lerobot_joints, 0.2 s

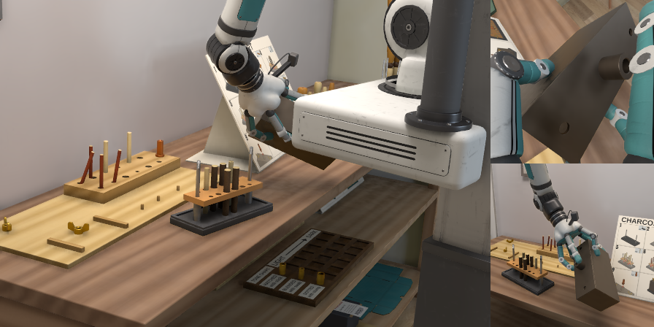R joints 5 40 117 -72 52 -43, 499 -223 154, -4 -74 -67, -19 66 -73, 71, tips 0 -45 146, 100 -32 140, 23 36 146, -24 35 146, -88 -29 145. Torso joints 745. Base. Camera -531 1188 580, 60 -75 -29, -77 -64 6
{"j1.pos": 4.7, "j2.pos": 39.6, "j3.pos": 117.3, "j4.pos": -71.9, "j5.pos": 51.5, "j6.pos": -43.0, "grip.pos": 45, "thumb_x.pos": 0.0, "thumb_y.pos": -44.9, "thumb_z.pos": 145.9, "index_x.pos": 100.0, "index_y.pos": -32.5, "index_z.pos": 139.9, "middle_x.pos": 22.8, "middle_y.pos": 35.8, "middle_z.pos": 145.9, "ring_x.pos": -23.6, "ring_y.pos": 35.4, "ring_z.pos": 145.6, "little_x.pos": -88.3, "little_y.pos": -29.1, "little_z.pos": 145.0, "t1.pos": 745.1, "forward.pos": 0.0, "left.pos": 0.0, "turn_left.pos": 0.0}

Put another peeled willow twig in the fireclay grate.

{"j1.pos": 4.9, "j2.pos": 39.8, "j3.pos": 115.2, "j4.pos": -67.8, "j5.pos": 53.5, "j6.pos": -29.1, "grip.pos": 35, "thumb_x.pos": 0.0, "thumb_y.pos": -9.8, "thumb_z.pos": 130.9, "index_x.pos": 99.8, "index_y.pos": -32.4, "index_z.pos": 140.5, "middle_x.pos": 18.8, "middle_y.pos": 5.8, "middle_z.pos": 135.9, "ring_x.pos": -18.6, "ring_y.pos": 7.4, "ring_z.pos": 136.6, "little_x.pos": -88.5, "little_y.pos": -29.3, "little_z.pos": 144.8, "t1.pos": 745.2, "forward.pos": 0.1, "left.pos": -0.2, "turn_left.pos": 0.0}
